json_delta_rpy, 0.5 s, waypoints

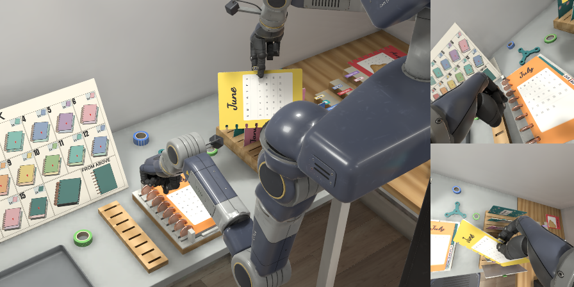R 580 -134 1111, -31 19 -93, 82 -43 -37, 0, tips 14 41 123, 23 52 125, 5 53 125, -10 43 56, -22 42 51. L 537 178 907, 0 0 -100, -100 1 0, 0, tips 21 -44 80, 18 -47 124, 6 -44 75, -10 -40 66, -22 -38 60. Base. Camera -526 851 2049, 62 -48 -62, -59 -81 3

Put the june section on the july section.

{"right": {"position": {"x": -21.3, "y": 83.3, "z": -52.0}, "rotation": {"roll": 9.2, "pitch": 16.8, "yaw": -22.6}, "thumb": {"thumb_x": 2.5, "thumb_y": 17.5, "thumb_z": -7.3}, "index": {"index_x": -1.9, "index_y": -9.7, "index_z": -3.9}, "middle": {"middle_x": -0.1, "middle_y": -6.6, "middle_z": -3.9}, "ring": {"ring_x": -0.2, "ring_y": 0.3, "ring_z": -0.1}, "little": {"little_x": 0.4, "little_y": 0.0, "little_z": -0.1}}, "left": {"position": {"x": 0.0, "y": -0.5, "z": 0.1}, "thumb": {"thumb_x": 0.0, "thumb_y": -0.1, "thumb_z": -0.4}, "index": {"index_x": -0.2, "index_y": -0.4, "index_z": 0.0}, "middle": {"middle_x": 0.0, "middle_y": 0.2, "middle_z": 0.3}, "ring": {"ring_x": -0.2, "ring_y": -0.2, "ring_z": 0.1}, "little": {"little_x": 0.3, "little_y": -0.8, "little_z": -0.2}}, "base": {"forward": 0.0, "left": 0.1, "turn_left": 0.0}}
